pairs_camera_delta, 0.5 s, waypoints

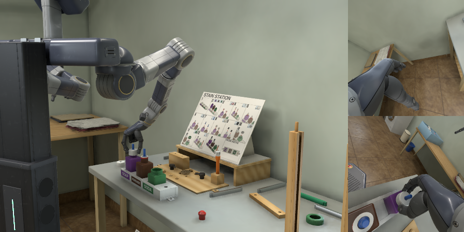R -182 152 1693, 0 99 17, -95 -5 30, 36, tips 15 19 125, 24 69 126, 6 70 126, -9 40 60, -21 39 55. L -577 -93 1956, 0 99 17, -45 15 -88, 96, tips 15 12 123, 21 -106 124, 4 -106 125, -13 -107 122, -28 -104 102. Base. Camera 564, 0 -99 -17

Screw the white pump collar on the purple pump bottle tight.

R: position x=-1 y=+1 z=+0 rotation rx=-0.3 ry=-41.1 rz=-7.3 grip=+15 thumb thumb_x=+0 thumb_y=-5 thumb_z=+0 index index_x=+0 index_y=+9 index_z=+0 middle middle_x=+0 middle_y=+8 middle_z=+0 ring ring_x=+0 ring_y=+0 ring_z=+3 little little_x=+0 little_y=-1 little_z=+3 | L: position x=+0 y=+0 z=+0 rotation rx=+0.1 ry=+0.0 rz=+0.0 | base forward=+0 left=+0 turn_left=+0.0
